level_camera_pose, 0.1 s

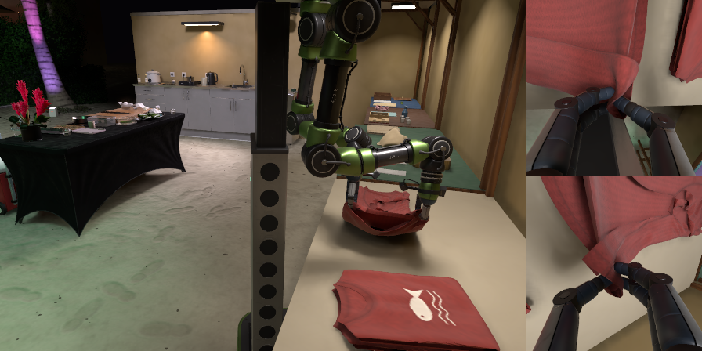R 523 492 1063, 13 89 43, 27 -45 85, 0, tips 0 -7 141, 12 7 144, -12 8 145. L 306 492 1130, -5 98 -17, -29 -18 -94, 0, tips 0 7 142, 12 -8 144, -12 -8 144. Base. Camera 1448, 0 32 95, 100 -1 0
R631623516513589543527455585000t500500500i500500500m500500500 L576623532495598483471482406000t500500500i500500500m500500500 B500500500

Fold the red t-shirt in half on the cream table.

R632618518515586549525448582000t500514493i500488495m500487495 L578618535494598481471480406000t500487493i500511495m500511495
